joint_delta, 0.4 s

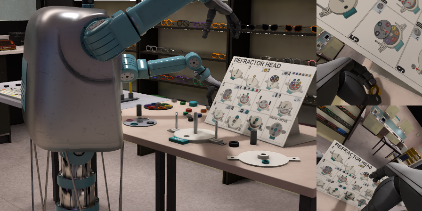R joints 128 9 -97 83 86 -81 74, 525 13 1231, 0 0 -100, 100 0 0, 96, tips 15 -12 123, 21 106 124, 4 106 125. L joints 54 28 -35 66 40 -62 6, 653 276 910, 2 0 -100, -98 18 -2, 22, tips 15 -23 125, 24 -60 125, 6 -60 125. Torso joints 342. Base. Camera -248 -1535 1340, 32 92 -21, 94 -33 0

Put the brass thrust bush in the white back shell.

L422604518681551455525485t501486497i499507498m500505498 B500500500
